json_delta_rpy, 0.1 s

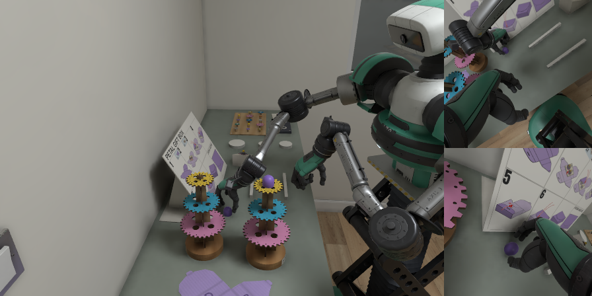R 543 -186 35, -1 0 -100, 65 -76 0, 44, tips 15 17 125, 24 77 125, 6 76 125, -10 40 66, -21 39 60. L 277 -87 164, -33 -4 -94, -89 35 29, 46, tips 15 -16 124, 24 -77 125, 6 -77 125, -10 -40 66, -22 -39 60. Base. Camera 676 780 751, -11 -89 -44, -99 14 -3

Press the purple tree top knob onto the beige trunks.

{"right": {"position": {"x": 0.0, "y": -0.2, "z": -4.0}}}
